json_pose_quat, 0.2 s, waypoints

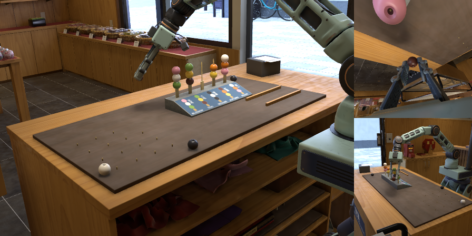R 753 158 149, 35 47 -81, -80 60 0, 27. Base. Camera -357 881 468, 73 -58 -35, -63 -77 -5
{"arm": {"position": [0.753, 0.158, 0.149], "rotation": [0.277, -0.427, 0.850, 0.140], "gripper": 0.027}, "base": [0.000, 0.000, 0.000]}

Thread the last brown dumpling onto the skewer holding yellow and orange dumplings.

{"arm": {"position": [0.743, 0.110, 0.169], "rotation": [0.274, -0.434, 0.846, 0.143], "gripper": 0.022}}
